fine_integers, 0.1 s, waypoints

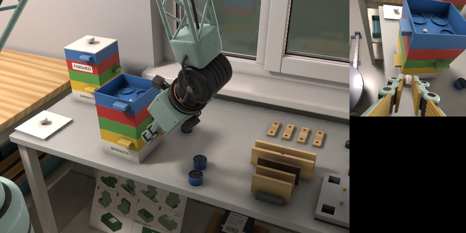R 447 -244 130, 29 57 -77, 94 -32 11, 19. Base. Camera -321 -714 739, 76 39 -52, 44 -90 -3
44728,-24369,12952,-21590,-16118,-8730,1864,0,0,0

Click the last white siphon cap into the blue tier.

44791,-24292,17652,-21513,-16164,-8860,44,-2,-41,-3
